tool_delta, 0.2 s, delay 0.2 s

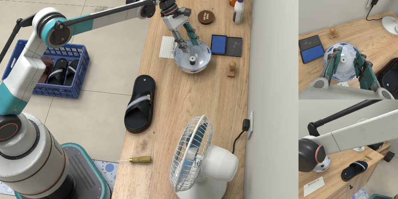R 68 1239 952, 44 75 -49, -74 0 -67, 45. Camera 2192, -7 87 49, 100 8 0

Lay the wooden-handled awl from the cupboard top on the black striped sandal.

R535535478473496534500
